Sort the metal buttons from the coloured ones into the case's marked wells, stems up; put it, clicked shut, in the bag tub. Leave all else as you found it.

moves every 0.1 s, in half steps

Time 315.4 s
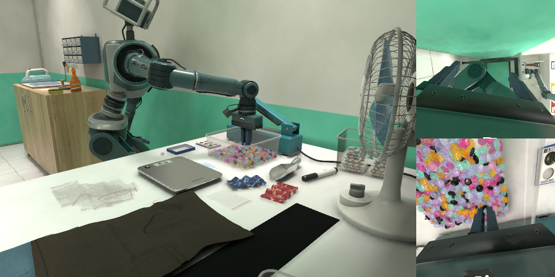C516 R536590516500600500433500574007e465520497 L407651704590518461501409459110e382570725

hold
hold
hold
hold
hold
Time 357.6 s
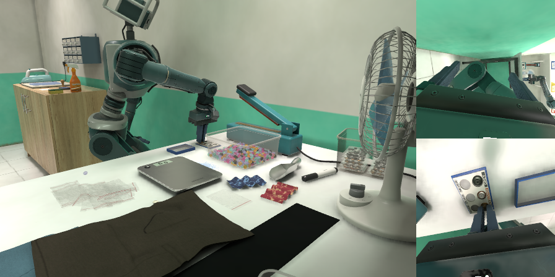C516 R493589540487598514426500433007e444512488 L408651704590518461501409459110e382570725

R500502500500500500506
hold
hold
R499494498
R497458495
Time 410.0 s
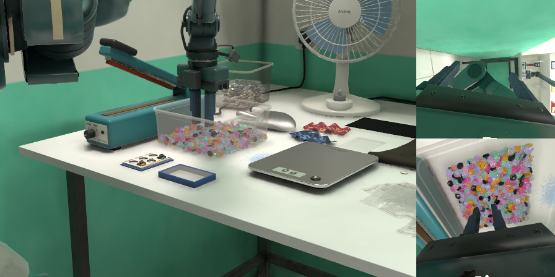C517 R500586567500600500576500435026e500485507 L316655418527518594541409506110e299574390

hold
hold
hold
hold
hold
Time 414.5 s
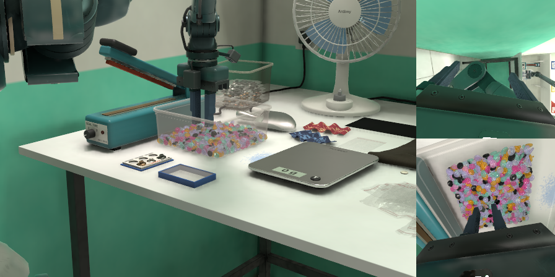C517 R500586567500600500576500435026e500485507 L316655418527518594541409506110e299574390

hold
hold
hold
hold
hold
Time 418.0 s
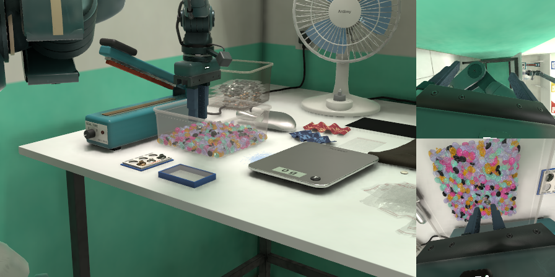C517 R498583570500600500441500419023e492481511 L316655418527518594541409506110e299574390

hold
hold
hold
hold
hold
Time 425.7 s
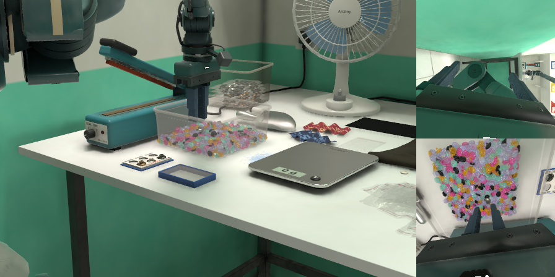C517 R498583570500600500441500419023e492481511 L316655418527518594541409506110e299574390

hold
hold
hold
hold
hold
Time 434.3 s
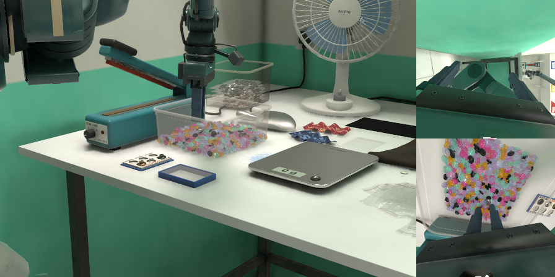C517 R497583569496600498479497402018e499485509 L316655418527518594541409506110e299574390

R501500492499396513500
R501502492499396513500
R503502493499396513500
R503500493499402513500
R502500495499438508500
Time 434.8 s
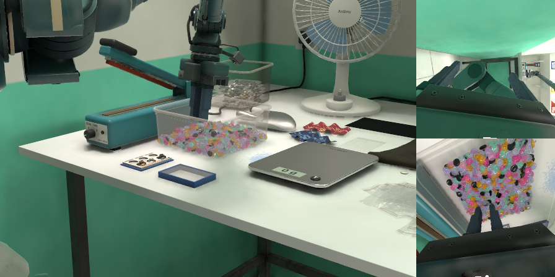C517 R498584567490599487574499433018e504493508 L316655418527518594541409506110e299574390

R501500498501476503500
hold
R500500500500500500500
hold
hold
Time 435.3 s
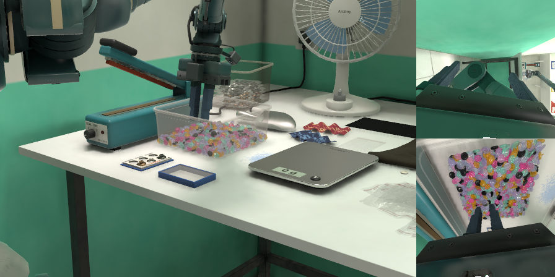C517 R498584567490598486581500442018e504494508 L316655418527518594541409506110e299574390

hold
hold
hold
hold
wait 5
R501506498478498501495
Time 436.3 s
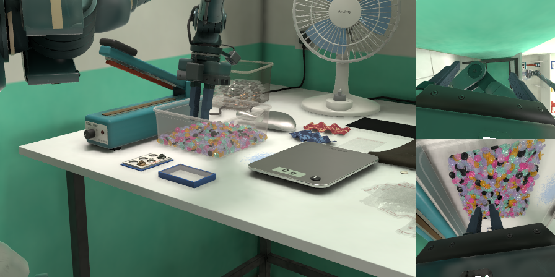C517 R498584567490599486581500441018e504494508 L316655418527518594541409506110e299574390

R501512498457494503500
R494516499465494504500
R493514495
R499510493
R500510496500500500497
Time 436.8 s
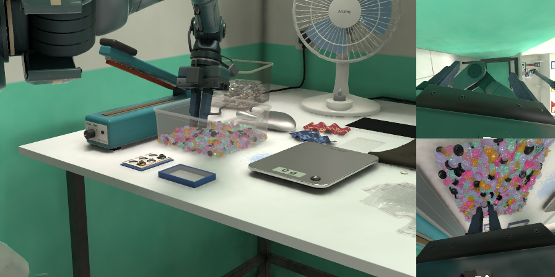C517 R498587565489593465583490445010e495502518 L316655418527518594541409506110e299574390

hold
hold
R502502501e486492507
R505502504500500500490e471490516
R504500506e477494512
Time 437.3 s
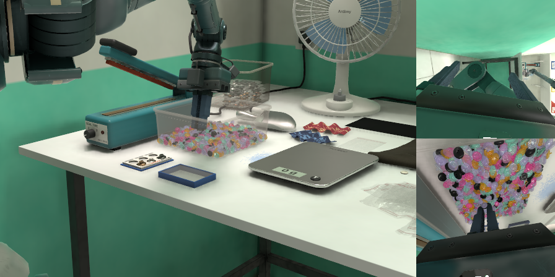C517 R498588566489593465583489445007e492501519 L316655418527518594541409506110e299574390

Re489498506
hold
R500498500
R498478499
R497456497501502498500
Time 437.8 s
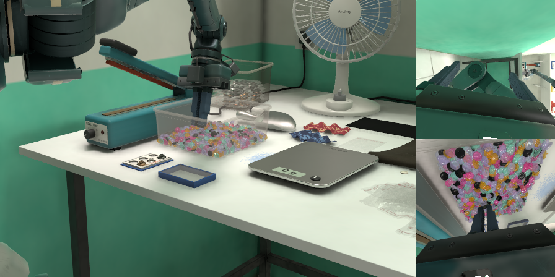C517 R498585566489593465583489445007e491500520 L316655418527518594541409506110e299574390

R490442489511506496500
R481440479523510493500
R475438472530512491500
R470434469532514492500
R476448474527510494500
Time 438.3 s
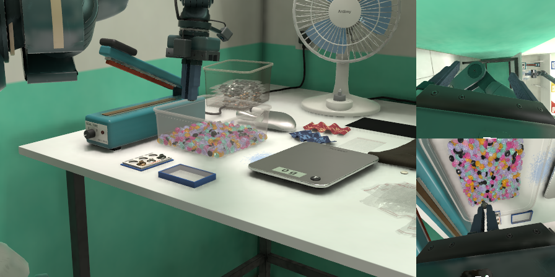C517 R492568560493599489576499435007e498478503 L316655418527518594541409506110e299574390

R487472485
hold
hold
R500500500500502500500
R500500500
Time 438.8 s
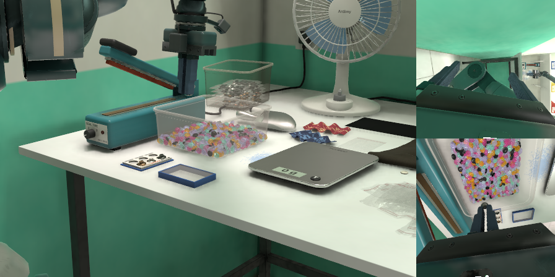C517 R492567559493599492575500434007e499473499 L316655418527518594541409506110e299574390

R500500500500500500500
hold
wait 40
R481508474510500491500e500478476
R462516448521502481500e500460454
R451520437526502476500e496458455
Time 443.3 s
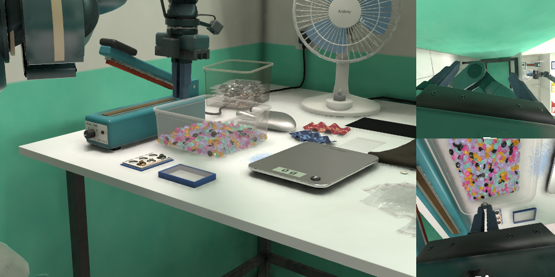C517 R488568554500600500575500434007e499469494 L316655418527518594541409506110e299574390

R454530440522500479500e489470475
R458550447514500489500e498498499
R461566450e517528516
R465578456e516542533
R471576466e509544539
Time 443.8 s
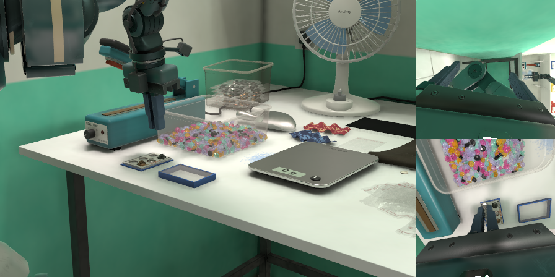C517 R477582539509599511575500434007e500470495 L316655418527518594541409506110e299574390

R483558479e513544530
R492538492e513534519
R498518499
R502506501
hold
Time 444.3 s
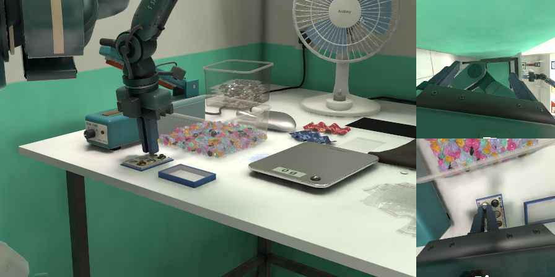C517 R474592537509599511575500434007e502477499 L316655418527518594541409506110e299574390

hold
R500500500
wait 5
R500502500
hold
R498506499
R498508499
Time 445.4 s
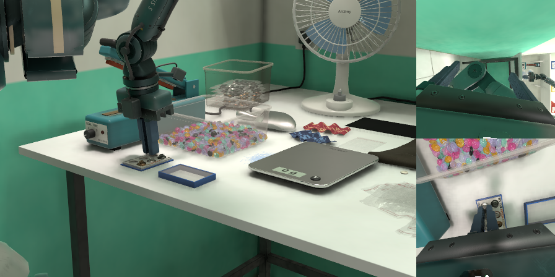C517 R474592536509599511575500434007e502477500 L316655418527518594541409506110e299574390

R496506498
R495502496497500501500
R497500497486500511500
R500500500475500522500
R502502501478500521500
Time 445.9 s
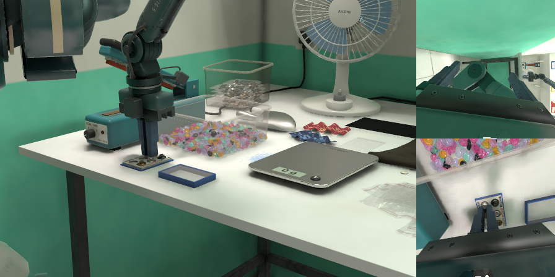C517 R474593536501600501575500434007e506481499 L316655418527518594541409506110e299574390

R500504500487500514500
hold
R500498500497500501500
R500498500
hold
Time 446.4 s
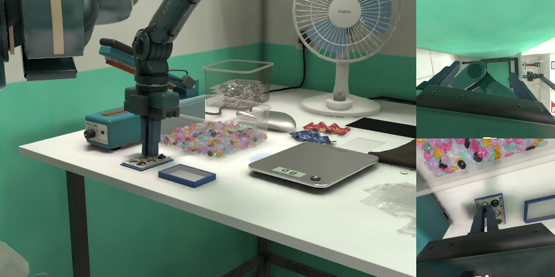C517 R474593536495600495575500434007e509485497 L316655418527518594541409506110e299574390

hold
hold
hold
hold
hold
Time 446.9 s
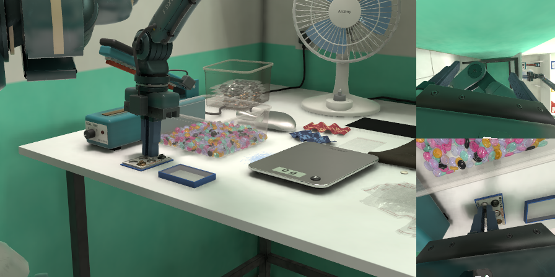C517 R474593536495600495575500434007e509485497 L316655418527518594541409506110e299574390

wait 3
R500500500500500500510
R500500500500500500505
hold
hold
R500496500
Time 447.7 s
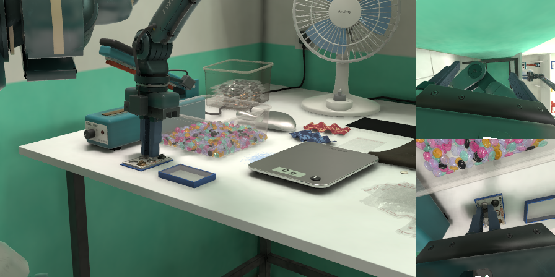C517 R474593536495600495575500434012e509485497 L316655418527518594541409506110e299574390

R500474500
R501446498500500500497
R508424491503500499500
R523416482503498497500
R542422464505498493500
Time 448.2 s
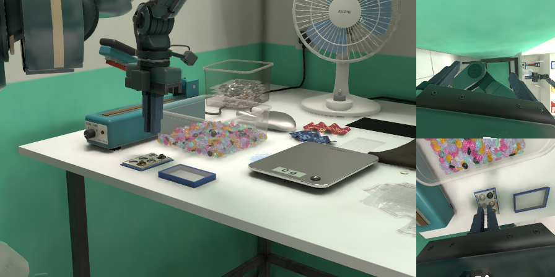C517 R476579534496600496575500434008e511477487 L316655418527518594541409506110e299574390

R556434453508500492500
R542458464
R517486486501500498500
R503500499
hold
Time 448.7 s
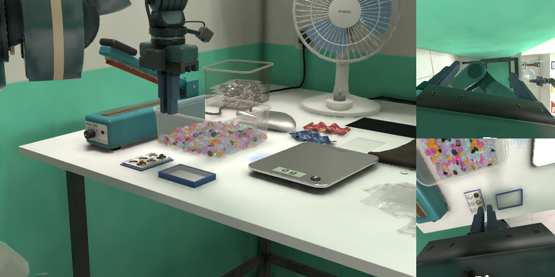C517 R484569527500600500575500434008e511469473 L316655418527518594541409506110e299574390

hold
hold
hold
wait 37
Re511512496
Re530536487
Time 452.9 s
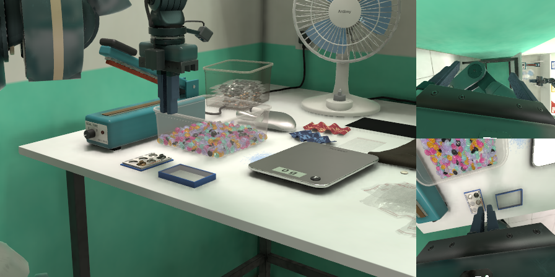C517 R484569527500600500575500434008e512470473 L316655418527518594541409506110e299574390

Re542554484
Re544560484
Re539562486
Re533562489
R502500501e528558491
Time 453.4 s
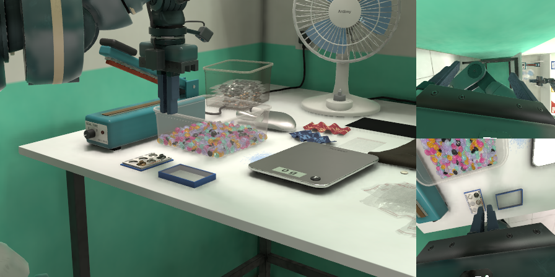C517 R484569527500600500575500434008e522486469 L316655418527518594541409506110e299574390

Re522554494
Re519554495
Re518552495
Re512544499
Re510540498
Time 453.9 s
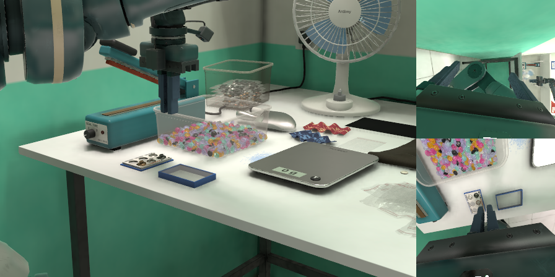C517 R484569528500600500575500434008e527499468 L316655418527518594541409506110e299574390

Re506538501
Re507536499
Re504532502
Re504532500
Re505532498
